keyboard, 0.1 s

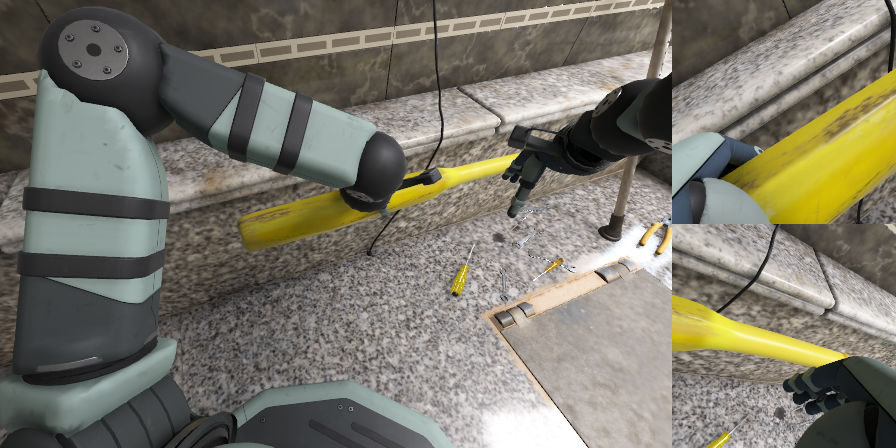R 282 325 358, -17 99 -1, 35 7 93, 81, tips 13 -10 103, 18 89 104, 3 90 105, -11 90 102. L 81 398 406, 37 92 15, 33 2 -94, 32, tips 13 -18 104, 16 -62 105, 3 -62 105, -11 -63 102. Head 24 48. Camera 761, 0 75 67, 100 0 0

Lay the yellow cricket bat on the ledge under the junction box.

L> a15 r17 s3 x15
